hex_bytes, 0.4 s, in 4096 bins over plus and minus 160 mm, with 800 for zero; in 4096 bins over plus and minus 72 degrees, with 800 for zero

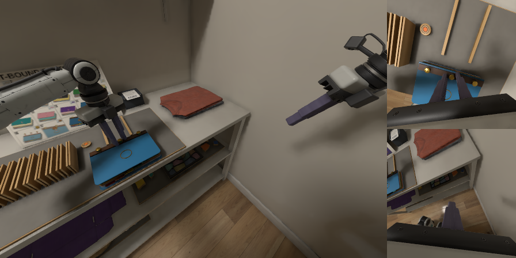R 314 250 326, -35 89 28, 94 31 17, 0. L -296 369 360, 0 100 0, 47 0 89, 27. Base. Camera 436, 0 66 75, 100 0 0

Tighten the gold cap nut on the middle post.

800800800800800800FF97FE8068007FD8022ACCA6800800800
